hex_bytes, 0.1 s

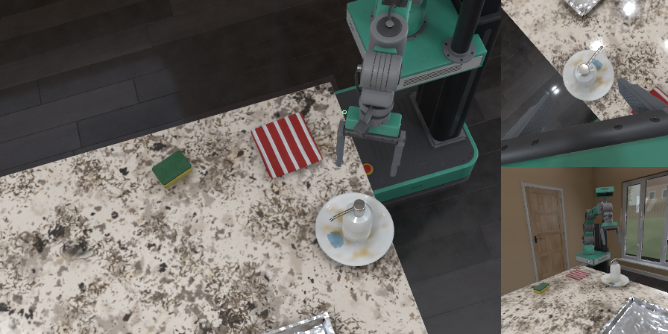R 121 1402 652, -8 94 -33, -97 0 24, 110. Camera 1685, -9 90 42, 99 10 0

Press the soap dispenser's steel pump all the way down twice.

done
